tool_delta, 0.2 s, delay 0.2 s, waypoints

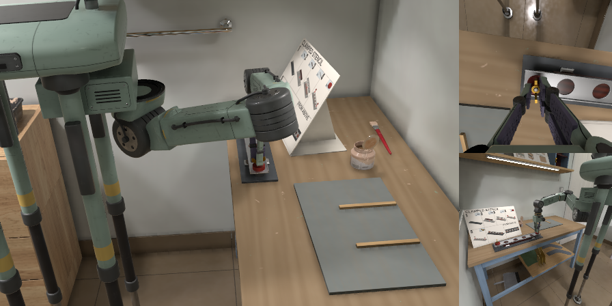R 58 742 1282, 0 100 0, -18 0 98, 13. Base. Camera 809, -2 49 87, 100 4 0

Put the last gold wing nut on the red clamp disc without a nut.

R500500501500500600514 B499500500
